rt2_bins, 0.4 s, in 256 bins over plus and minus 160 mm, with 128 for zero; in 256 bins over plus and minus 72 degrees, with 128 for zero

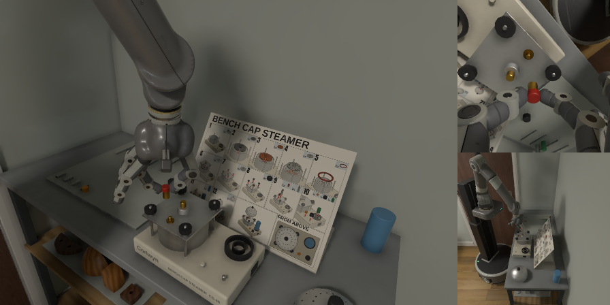R 465 -13 988, 5 20 -98, -92 39 4, 12, tips 0 -19 174, 30 95 176, 0 16 177, -30 95 176. Base. Camera 282 -511 1342, 51 73 -45, 84 -54 7

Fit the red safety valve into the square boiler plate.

0 124 102 115 129 128 126 255 128 128 128 128 128 128 128 128 128 128 128 128 128 128 128
